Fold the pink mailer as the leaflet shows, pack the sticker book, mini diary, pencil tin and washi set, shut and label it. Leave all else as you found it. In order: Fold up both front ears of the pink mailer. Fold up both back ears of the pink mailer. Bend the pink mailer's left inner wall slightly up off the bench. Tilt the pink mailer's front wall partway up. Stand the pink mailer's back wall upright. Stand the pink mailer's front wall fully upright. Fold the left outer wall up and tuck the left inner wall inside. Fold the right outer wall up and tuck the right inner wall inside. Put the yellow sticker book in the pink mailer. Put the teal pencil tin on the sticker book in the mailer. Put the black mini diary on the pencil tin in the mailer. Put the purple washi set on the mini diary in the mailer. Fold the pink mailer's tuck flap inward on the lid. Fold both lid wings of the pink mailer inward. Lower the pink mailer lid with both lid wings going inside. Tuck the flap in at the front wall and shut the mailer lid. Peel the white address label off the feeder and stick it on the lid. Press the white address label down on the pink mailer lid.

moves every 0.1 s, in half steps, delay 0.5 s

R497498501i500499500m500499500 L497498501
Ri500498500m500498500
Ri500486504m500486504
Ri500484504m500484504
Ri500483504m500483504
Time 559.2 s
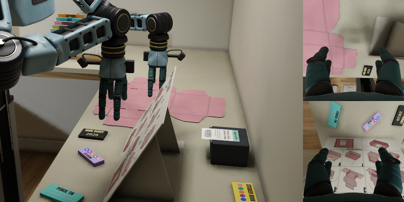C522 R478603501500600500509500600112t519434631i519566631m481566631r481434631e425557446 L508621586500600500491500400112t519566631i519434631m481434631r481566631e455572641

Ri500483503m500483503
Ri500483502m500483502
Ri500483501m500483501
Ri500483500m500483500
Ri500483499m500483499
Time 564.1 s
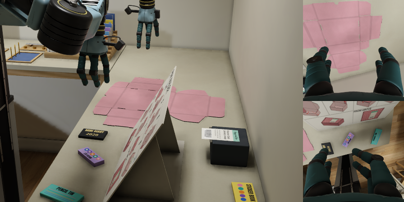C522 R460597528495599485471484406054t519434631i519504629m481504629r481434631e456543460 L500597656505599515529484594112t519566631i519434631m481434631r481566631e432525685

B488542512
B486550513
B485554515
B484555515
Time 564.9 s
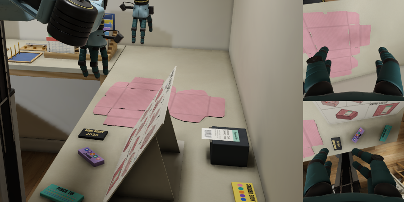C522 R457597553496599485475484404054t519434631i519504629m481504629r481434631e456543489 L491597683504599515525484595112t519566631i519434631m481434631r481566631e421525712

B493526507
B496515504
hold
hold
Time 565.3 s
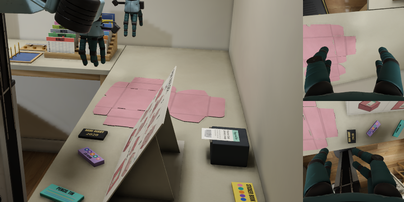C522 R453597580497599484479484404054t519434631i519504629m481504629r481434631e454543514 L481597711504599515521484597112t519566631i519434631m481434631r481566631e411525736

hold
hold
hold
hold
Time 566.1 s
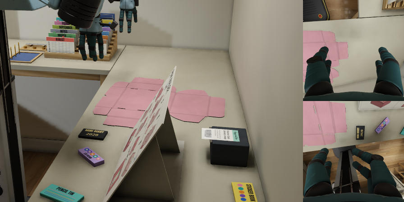C522 R451597589497599485481485403054t519434631i519504629m481504629r481434631e454543522 L477597721503599516519484597112t519566631i519434631m481434631r481566631e407525743

R498558499e502558501 L498556499e500558500
R497568501e499564502 L497568501e503566499
R498570499e498564499 L498568499e503566499
R499564497e498562499 L499564497e503564499
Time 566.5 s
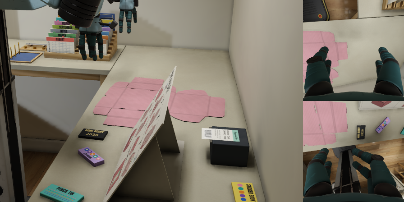C522 R451598590497599485481484403054t519434631i519504629m481504629r481434631e454545522 L477599722503599515519484597112t519566631i519434631m481434631r481566631e407527743

R499560497e500558500 L499558497e503560499
R499556497e500556500 L497556497e502558501
R496556498e500556500 L496554498e500558500
R498556499e500556500 L496554498e500558500
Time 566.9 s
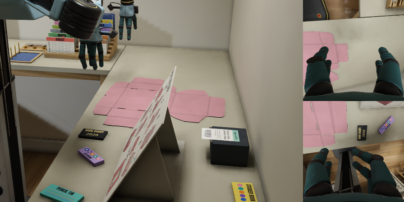C522 R451608590497599485481484403054t519434631i519504629m481504629r481434631e454554522 L477608722503599515519484597112t519566631i519434631m481434631r481566631e407537743

R496554498e500556500 L498554499e500558500
R499556497e500556500 L499554497e503558499
R499556497e500556500 L499554497e503558499
R499554497e500556500 L499552497e502556501
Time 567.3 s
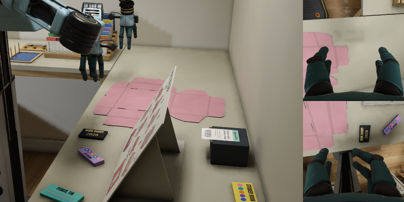C522 R451618590497599485481484403054t519434631i519504629m481504629r481434631e454564522 L477618722503599516519484597112t519566631i519434631m481434631r481566631e407546743

R498556499e500556500 L496556498e500558500
R496552498e500554500 L496552498e500556500
R496546498e502550501 L498546499e500554500
R499532497e503542499 L499532497e500544500
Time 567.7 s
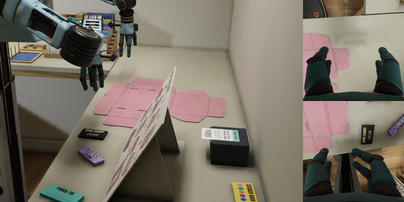C522 R451627590497599485481484403054t519434631i519504629m481504629r481434631e453573522 L477627722503599515519484597112t519566631i519434631m481434631r481566631e407556743

R499518497 Le500528500
hold
L498500499
hold
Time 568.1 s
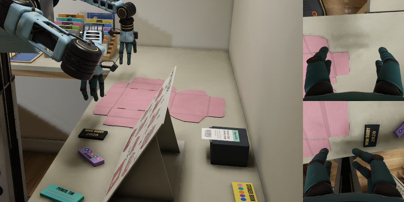C522 R451635590497599485481484403054t519434631i519504629m481504629r481434631e453580522 L477635722503599515519484597112t519566631i519434631m481434631r481566631e407562743

hold
R499524497 L497522497
R500550496 L497546497
R501572494 L495570496
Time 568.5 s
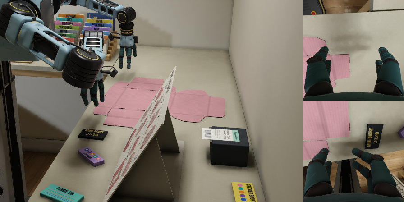C522 R451639590497599485481484403054t519434631i519504629m481504629r481434631e454585522 L477639722503599516519484597112t519566631i519434631m481434631r481566631e407568743

R501580494 L496578494
R498572495 L496570494
R498556495 L495554496
R497534497 L497532497
L496516498500500500500
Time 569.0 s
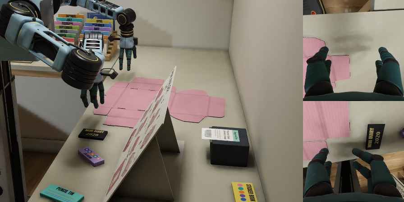C522 R451642590497599484481484403054t519434631i519504629m481504629r481434631e453586522 L477642722503599516519484597112t519566631i519434631m481434631r481566631e408569743

R499512497
hold
hold
hold
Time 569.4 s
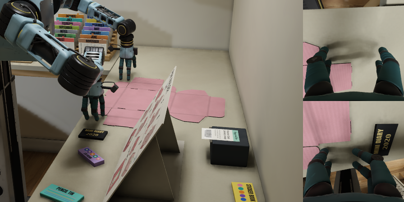C522 R451655589497599484481484403054t519434631i519504629m481504629r481434631e451591522 L477655721503599516519484597112t519566631i519434631m481434631r481566631e410573742

R500504504 L497504492
R501500512 L494500484i500499500
R504500521 L493500475
R504502526 L493500471
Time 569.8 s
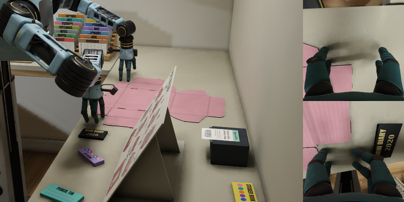C522 R451655589498599487481487403054t519434631i519504629m481504629r481434631e450590521 L477655721503599514519486597112t519566631i519435631m481434631r481566631e410574742

R502504521 L493502477m500499500
R500502509r500498499 L495502487i500498499
R500492504t500495498r500494498 L497490492i500495498m500495498
R499476502 L496476494i500493497m500493497
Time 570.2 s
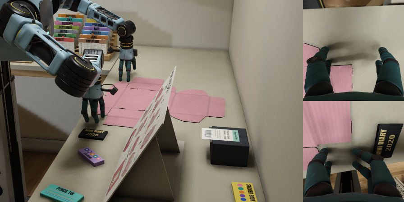C522 R451655590497599487481487403054t519434631i519504629m481504629r481434631e451591522 L476655720503599514519486597112t519566631i519435631m481434631r481566631e410574742

R500458509 L496456489i500491497m500492497
R502444516t500496498r500495498 L494442480i500490496m500490496
R503438532 L489438465i500489496m500490496
R505440539500498500500 L491440457i500488495m500489495
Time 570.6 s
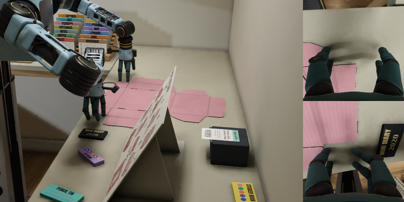C522 R452655593497599486481486403050t519438633i519504629m481504629r481438633e452591524 L476654717503599515519485597111t519566631i519439633m481439633r481566631e410574742

R502458516 L495460481i500487495m500487495
R496484483 L501486512i500485494m500486494
R491514457 L506516540i500486493m500486494
R487536446 L508536547i500490495
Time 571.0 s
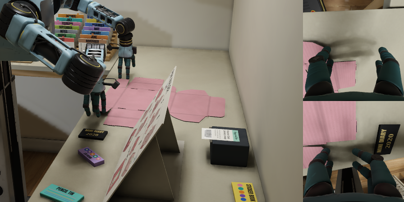C522 R452650593497599485481484403050t519438632i519504629m481504629r481438633e454590526 L476649717503599516519484597111t519566631i519439633m481439633r481566631e409572743

R490554458 L504552535i500502501m500502501
R492560479 L501558518i500507503m500507503
R497546492 L498544505i500508504
L498524499
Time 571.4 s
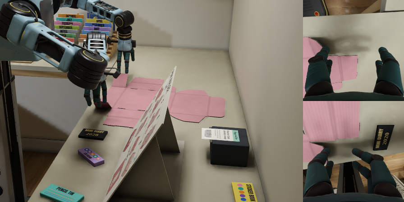C522 R452643596497599485481484403053t519435631i519504629m481504629r481436632e455588526 L475643715503599515519485597112t519566631i519431630m481431630r481566631e409570743

Li500503501m500503501
hold
Lm500501501
hold
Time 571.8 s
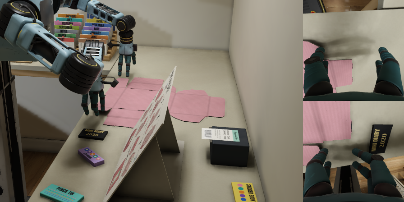C522 R451650590497599485481484403054t519434630i519504629m481504629r481433631e452589522 L476650720503599515519485597112t519566631i519428629m481429629r481566631e409572743

R500500500 L500500500
R499498502
L500500500
hold
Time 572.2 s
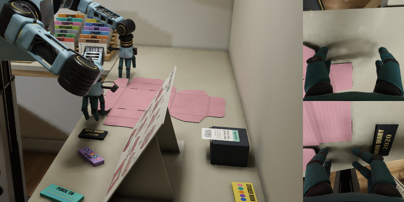C522 R451653590497599484482484403054t519434630i519504629m481504629r481433631e451590522 L476653720503599515519484597112t519566631i519434631m481434631r481566631e409573742

hold
R499500497
hold
hold
L497498497
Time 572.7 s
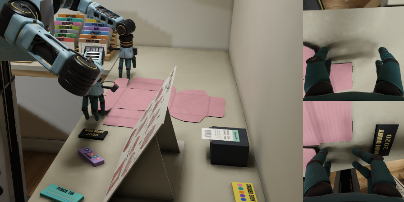C522 R451653590497599484482484403054t519434630i519504629m481504629r481433631e452590523 L476653720503599515519484597112t519566631i519434631m481434631r481566631e409573742

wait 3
R500504504 L496502489500498500500
R501508512 L493506482
R504510517 L491508476
R503504519 L493502477
R503480519 L494478478
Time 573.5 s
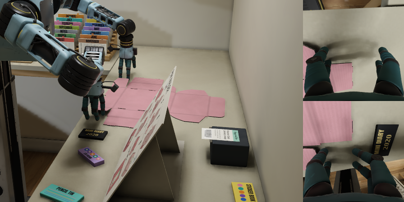C522 R451653590497599484482484403054t519434630i519504629m481504629r481433631e451590522 L476653720503599515519484597112t519566631i519434631m481434631r481566631e409573742

R503454523 L494454473
R505440533 L492438464i500495498m500496498
R507438544 L490438452i500493498m500494498
R507448553e536478553 L488452447m500494497
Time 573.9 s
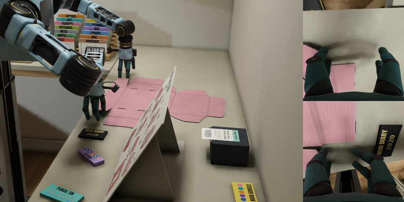C522 R452654592497599484482484403054t519434631i519504629m481504629r481434631e452591524 L476654718503599515518484597112t519566631i519435631m481434631r481566631e410574742

R509460554e537470555 L487470440i500494498m500495498
R506474546e529474548 L485502439m500498499
R505486537 L486528442
R506494546 L490540458m500501500
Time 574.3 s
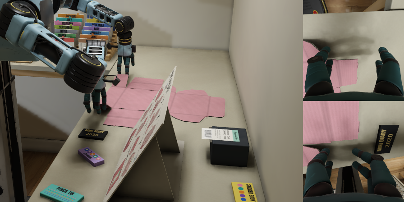C522 R453647596497599485481484403052t519436631i519504629m481504629r481436632e454590527 L475647713503599515518484597112t519566631i519437632m481437632r481566631e410573742

R510500561 L493538475i500499500
R513512571 Lm500501501
R512526573 L499510497i500499500
R509542563 L499500502i500499499
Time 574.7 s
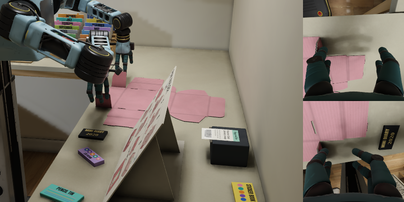C522 R454641605497599484482484403054t519434631i519504629m481504629r481434631e461586537 L473644703503599515518484597112t519566631i519432630m481432630r481566631e412575741

R507552549 L499494502i500499499
R504554535 L499486497i500499499
R501550522 L497476488i500499499
L493472466
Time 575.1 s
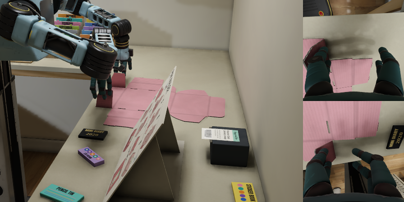C522 R456643615496599484482483403054t519434630i519504629m481504629r481434631e463587548 L472649701503599515518484597112t519566631i519433631m481433631r481566631e414579740

R499512502 L488478447
L488502433
Rr500499500 L486526433m500499499
L488546442
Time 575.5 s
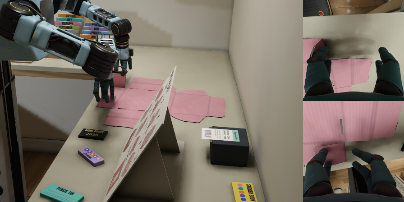C522 R457650622496599484482483403054t519434630i519504629m481504629r481434631e462589554 L472648701503599515518484597112t519566631i519434631m481434632r481566631e414578741

L490554454
R497510501496500498500 L491544470i500500501m500498498
R496510500 L493522486m500497499
R496492494 L497494503
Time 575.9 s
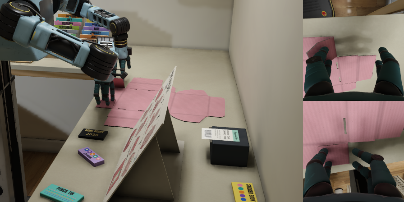C522 R458652623497599486482486403054t519434630i519504629m481504629r481435631e462591555 L471647691503599516518484597112t519566631i519434631m481435632r481566631e417583738

R501468483 L504466515
R522434466 L532430527m500499500
R546410444 L563406532m500501500
R580420417 L602416542
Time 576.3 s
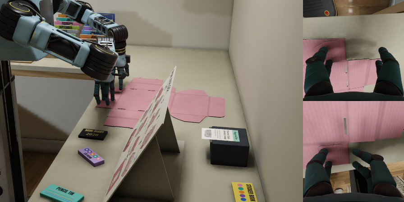C522 R458652623497599487481486403054t519434630i519504629m481504629r481436632e462591555 L470652686503599514518485597112t519566631i519433631m481438632r481566631e419587736

R603442399 L631440551
R607472396 L635472555
R595492402 L624494552
R583506410 L607506549
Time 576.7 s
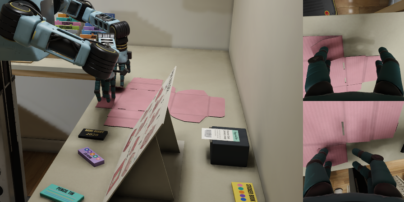C522 R460644619497599485482485403054t519434630i519504629m481504629r481434631e463587551 L474644690503599515518485597112t519566631i519433631m481433631r481566631e420585737

R578514412 L603514549
R588530403 L617528556
R599544393 L633544560
R599558404 L626558551
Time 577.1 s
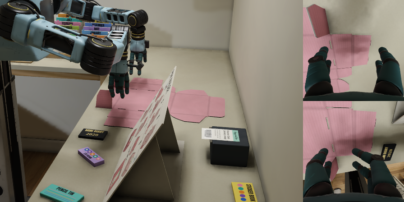C522 R477638604497599485482485403054t519434630i519504629m481504629r481434631e462580537 L495638698502599515518485597112t519566631i519433631m481434631r481566631e430586732

R586564428 L604564532
R557556460 L566556514
R531544485 L532544501
R512526499 L512526499
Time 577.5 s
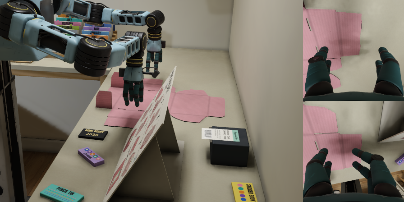C522 R491642589497599485482484403054t519434630i519504629m481504629r481434631e459579528 L514642706501599514518486597112t519566631i519433631m481434631r481566631e440588723

hold
hold
hold
hold
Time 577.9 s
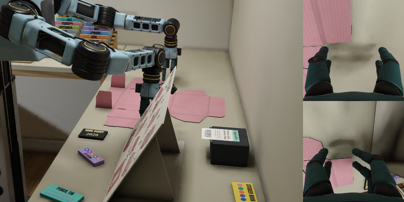C522 R503651579496599485482484403054t519434630i519504629m481504629r481434631e459581528 L528651710501599515518485597112t519566631i519433631m481434631r481566631e450588712

hold
R500506496500498500500 L494506499500498500500
R503514493500496500500 L490512498
R504514495 L490512493
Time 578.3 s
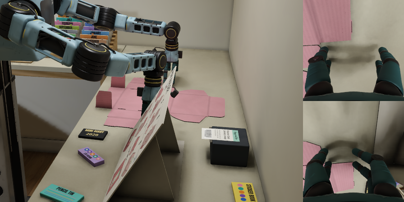C522 R504653580497599485482484403054t519434630i519504629m481504629r481434631e459582529 L528653710503599515518485597112t519566631i519433631m481434631r481566631e451589711

R503508503 L491506490
R502502516 L494502480
R502502525 L492502473
R502502521 Li500501499
R501502512r500498499 L497502488m500499500
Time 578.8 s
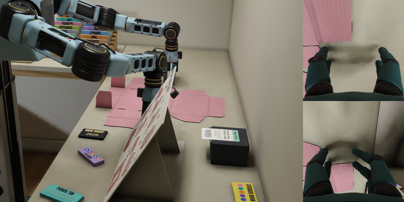C522 R504654579497599484483484403054t519434630i519504629m481504629r481434631e459583529 L527654710502599515518485597112t519566631i519433631m481434631r481566631e450590711

R500490504t500495498r500494497 L498490495500500500500i500496497m500496499
R500474504r500492497 L500474496i500494497m500493498
R500456509t500495498r500493497 L498456490i500492497
R501442518t500496499r500494498 L493442482i500491497m500491497
